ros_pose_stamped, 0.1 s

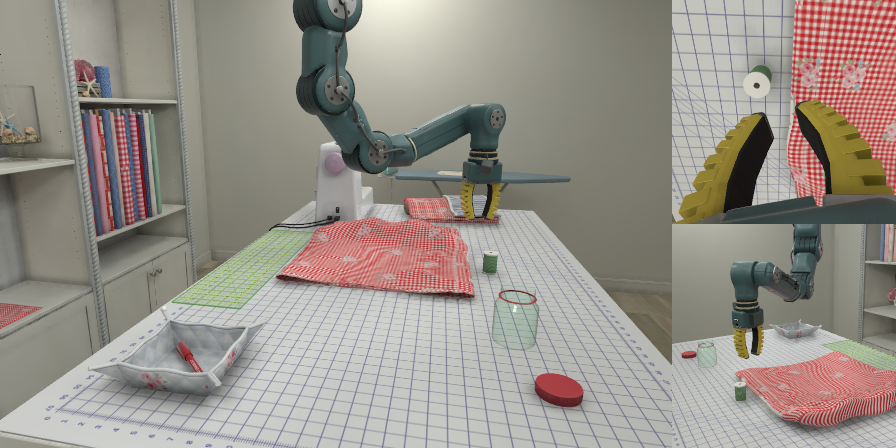R 326 209 139, 0 0 -100, -96 -29 0, 25. Base. Camera 227 -935 392, -21 95 -24, 98 22 0
pose: {position: {x: 0.3262, y: 0.2089, z: 0.1394}, orientation: {x: 0.803, y: -0.596, z: 0.001, w: 0.000}}
gripper: {position: 0.0250}
base: {forward: 0.0000, left: 0.0000, turn_left: 0.000}

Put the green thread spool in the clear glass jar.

pose: {position: {x: 0.3254, y: 0.2087, z: 0.1391}, orientation: {x: 0.803, y: -0.596, z: 0.000, w: 0.001}}
gripper: {position: 0.0240}
base: {forward: 0.0317, left: 0.0000, turn_left: 0.000}
